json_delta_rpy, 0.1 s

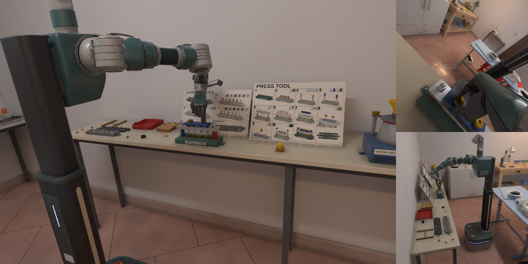R 536 -253 129, 0 -2 -100, -98 -22 0, 10, tips 15 29 124, 15 63 125, 7 45 62, -10 42 56, -22 42 51. Base. Camera -549 -750 457, 85 42 -31, 42 -91 -8

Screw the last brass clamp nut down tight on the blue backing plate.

{"arm": {"position": {"x": -0.1, "y": 0.4, "z": -0.1}, "rotation": {"roll": 0.0, "pitch": -0.1, "yaw": -12.4}, "grip": 0.00, "ring": {"ring_x": 0.1, "ring_y": 1.7, "ring_z": -0.8}}}
